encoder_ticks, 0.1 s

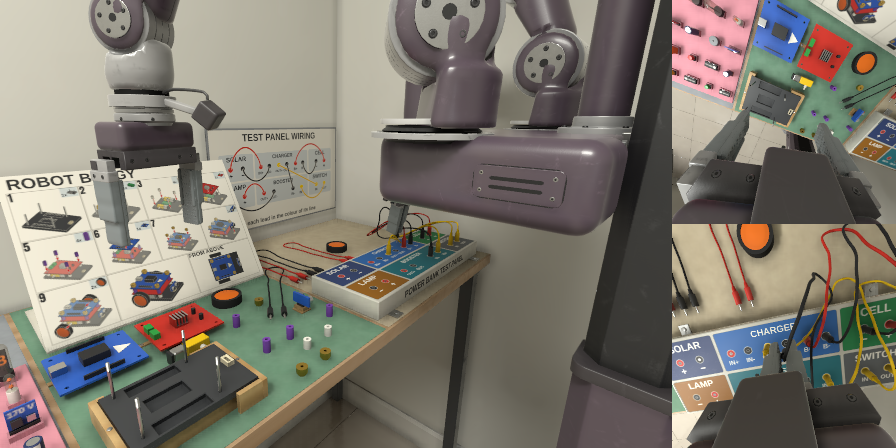R joints -3 21 59 99 -1 -11 0, 363 -175 101, 20 1 -98, 5 -100 0, 12. L joints 41 10 41 103 0 27 -23, 310 400 233, 1 0 -100, 30 -95 0, 94. Torso joints 828. Base. Camera -158 550 358, 68 -68 -27, -70 -71 1
2019,2292,2724,3171,2042,1920,2049,12,2509,2158,2511,3217,2052,2350,1782,94,828,0,0,2048

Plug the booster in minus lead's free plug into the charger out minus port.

2016,2316,2737,3153,2064,1896,2037,11,2510,2157,2511,3218,2052,2349,1781,94,829,0,0,2048
